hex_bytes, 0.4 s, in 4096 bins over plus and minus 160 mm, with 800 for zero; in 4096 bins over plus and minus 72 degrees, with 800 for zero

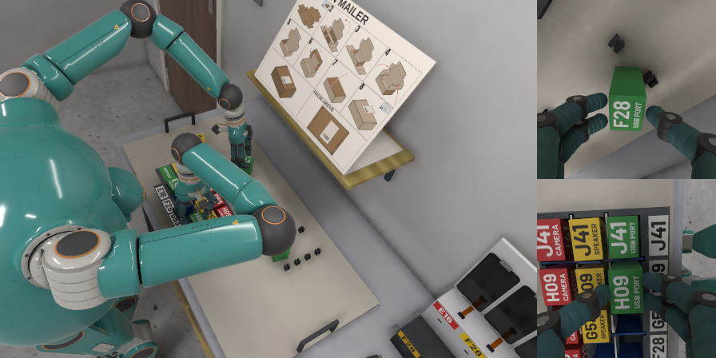R -107 882 605, 7 99 -13, -86 -1 -52, 28, tips 0 -23 145, 12 22 146, -12 22 146. L 14 914 866, 24 97 -6, 26 0 96, 37, tips 0 28 145, 12 -26 147, -12 -26 147. Base. Camera 990, 7 76 65, 100 -10 0

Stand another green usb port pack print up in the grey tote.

7EA7FE892800800800C9B80076182F8008858258008858227FF7FD807800800800E058007E780D800856800800867800800800800
